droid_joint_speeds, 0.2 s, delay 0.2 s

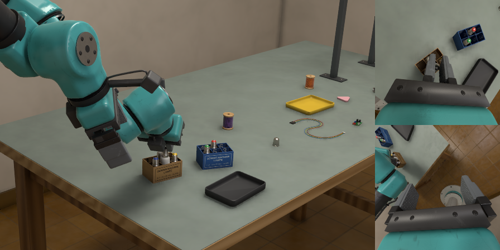R joints -3 10 131 -47 17 -120, 535 -286 246, 46 12 -88, -27 -93 -26, 94. L joints -27 64 86 -77 63 -48, 751 -13 89, 44 54 -72, 78 -62 1, 13. Camera 214 -1195 675, 41 83 -39, 90 -43 4

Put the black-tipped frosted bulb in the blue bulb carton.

[0.00, 0.00, 0.00, 0.00, 0.00, 0.00, 0.00, 0.04, 0.03, -0.40, 0.04, -0.03, -0.51, 0.91]
